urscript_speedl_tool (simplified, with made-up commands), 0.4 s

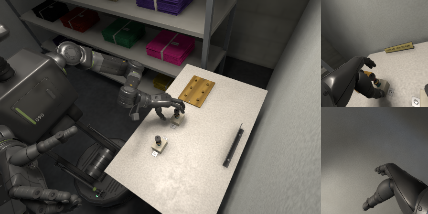R -185 287 107, 97 -11 23, 22 -4 -97, 96, tips 15 -12 123, 21 106 124, 4 106 125, -13 107 122, -28 104 102. L -20 702 461, 42 91 -6, -90 40 -16, 79, tips 15 0 125, 24 -92 126, 7 -96 126, -10 -40 66, -22 -39 60. Base. Camera 1652, -9 81 58, 99 11 0

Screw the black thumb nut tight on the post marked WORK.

right: speedl(in_tool([0.000, 0.000, 0.000, 0.00, 0.00, 0.00]), a=5)
right: rq_move(0)
right: set_thumb([0.000, 0.000, 0.000])
right: set_index([0.000, 0.000, 0.000])
right: set_middle([0.000, 0.000, 0.000])
right: set_ring([0.000, 0.000, 0.000])
right: set_little([0.000, 0.000, 0.000])
left: speedl(in_tool([-0.017, -0.027, -0.009, -0.22, -0.11, -0.15]), a=5)
left: rq_move(135)
left: set_thumb([0.000, -0.034, 0.001])
left: set_index([0.000, 0.038, 0.000])
left: set_middle([0.000, 0.041, 0.000])
left: set_ring([0.000, 0.000, 0.000])
left: set_little([0.000, 0.000, 0.000])
set_base([0.000, 0.000, 0.000])
